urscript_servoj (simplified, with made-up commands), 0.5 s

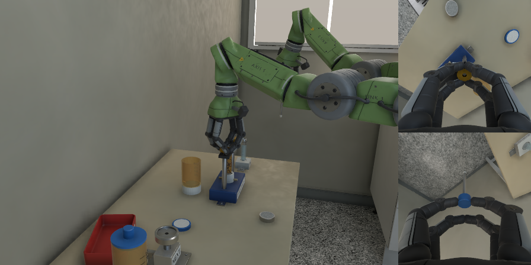R joints 25 -7 76 57 130 135 40, 536 -414 251, 31 -15 -94, 43 90 0, 17, tips 19 -16 131, 18 17 131, -18 5 130, -18 -6 130. L joints -16 -3 80 30 51 -136 -56, 530 68 159, 0 0 -100, 54 84 0, 0, tips 19 6 144, 18 -8 145, -18 -7 144, -18 7 144. Torso joints 824. Base. Camera 119 940 519, 47 -83 -31, -87 -49 0
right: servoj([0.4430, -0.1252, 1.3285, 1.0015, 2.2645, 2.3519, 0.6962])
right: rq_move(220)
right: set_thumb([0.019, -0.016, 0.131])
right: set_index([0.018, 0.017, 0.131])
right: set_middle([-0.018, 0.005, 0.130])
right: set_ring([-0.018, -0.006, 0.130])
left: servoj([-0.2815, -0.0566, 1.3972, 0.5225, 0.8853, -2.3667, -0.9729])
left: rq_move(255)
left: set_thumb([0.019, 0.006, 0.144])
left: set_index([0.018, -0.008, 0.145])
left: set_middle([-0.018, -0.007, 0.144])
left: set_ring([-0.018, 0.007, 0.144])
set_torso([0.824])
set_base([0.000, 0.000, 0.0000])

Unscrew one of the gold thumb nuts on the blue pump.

right: servoj([0.4430, -0.1232, 1.3329, 0.9977, 2.2611, 2.3568, 0.6928])
right: rq_move(250)
right: set_thumb([0.019, -0.002, 0.123])
right: set_index([0.019, -0.006, 0.115])
right: set_middle([-0.018, -0.015, 0.115])
right: set_ring([-0.018, 0.014, 0.115])
left: servoj([-0.2814, -0.0564, 1.5156, 0.3475, 0.8236, -2.2762, 0.1541])
left: set_thumb([0.018, -0.002, 0.140])
left: set_index([0.018, 0.006, 0.138])
left: set_middle([-0.018, 0.007, 0.138])
left: set_ring([-0.018, -0.007, 0.138])
set_torso([0.822])
set_base([0.000, 0.000, 0.0001])
